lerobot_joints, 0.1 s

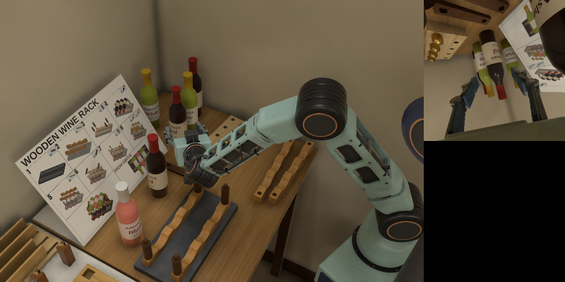R joints -43 34 -7 110 -95 54 -39, 633 158 161, 83 -42 -37, 46 89 0, 80. Torso joints 307. Base. Camera -145 724 1070, 53 -47 -71, -65 -76 0
{"j1.pos": -42.5, "j2.pos": 33.5, "j3.pos": -7.2, "j4.pos": 109.8, "j5.pos": -95.4, "j6.pos": 54.0, "j7.pos": -39.1, "grip.pos": 58, "t1.pos": 306.8, "forward.pos": 0.0, "left.pos": 0.0, "turn_left.pos": 0.0}

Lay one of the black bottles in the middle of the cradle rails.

{"j1.pos": -40.7, "j2.pos": 36.3, "j3.pos": -7.9, "j4.pos": 108.1, "j5.pos": -97.3, "j6.pos": 51.9, "j7.pos": -37.5, "grip.pos": 58, "t1.pos": 306.7, "forward.pos": -0.1, "left.pos": 0.2, "turn_left.pos": 0.0}
